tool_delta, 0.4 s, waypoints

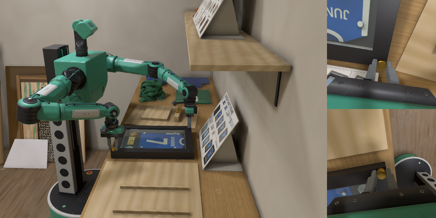R -263 777 1448, 0 100 0, -100 0 5, 24. L 149 776 1736, 0 100 0, 5 0 100, 24. Base. Camera 831, 0 36 93, 100 1 0

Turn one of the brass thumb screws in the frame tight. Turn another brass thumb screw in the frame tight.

R500500499500500590476 L501500499500500589476 B500500500
